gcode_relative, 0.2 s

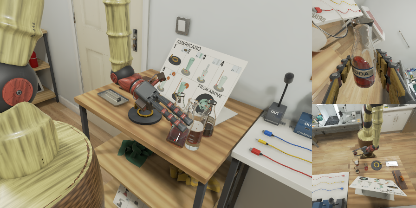R 395 -221 152, -3 -95 -31, -57 -23 79, 54. Base. Camera -89 -466 535, 70 51 -50, 61 -79 6

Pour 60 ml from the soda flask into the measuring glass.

G91 G1 X-4.8 Y15.3 Z-1.4 A0.0 B-8.3 C-2.6 S44.3
